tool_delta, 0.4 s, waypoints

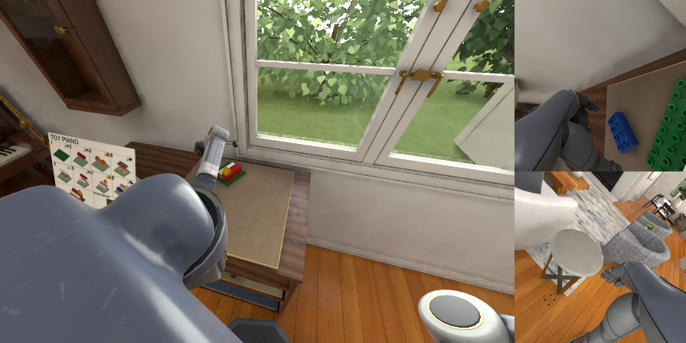R 527 355 -174, 2 100 1, 2 1 -100, 96, tips 15 -12 123, 21 106 124, 4 106 125, -13 107 122, -28 104 102. L -268 562 680, -40 90 -16, 39 1 -92, 61, tips 15 5 124, 15 -98 126, 6 -44 74, -10 -40 66, -21 -39 59. Base. Head 48 43. Camera 1409, 0 68 73, 100 0 0

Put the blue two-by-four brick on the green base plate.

R500501500500500500500 L515499533499499501499t500500500i500500500m500500500r500500499l500500500 B500500500 E499500
